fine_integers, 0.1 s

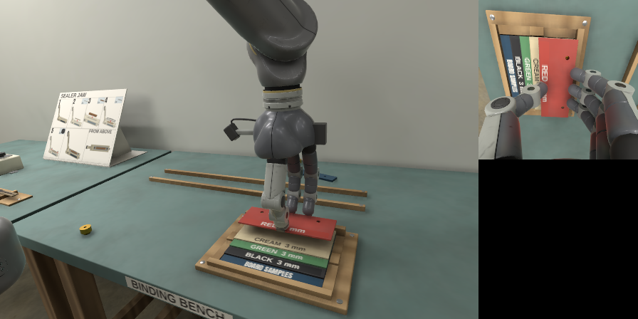R 359 -422 65, 0 -1 -100, 98 -18 1, 35, tips 0 -30 176, 30 28 178, 0 28 178, -30 28 178. Base. Camera -67 -480 302, 90 29 -31, 28 -96 -8
35911,-42209,6476,24032,20093,-18,3469,0,-3032,17569,3034,2781,17791,0,2767,17816,-3034,2761,17815,0,0,0

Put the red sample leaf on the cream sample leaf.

35914,-42217,5964,24030,20085,-8,1943,0,-2180,17316,3034,2427,17711,0,2250,17701,-3034,2266,17696,1,-1,0
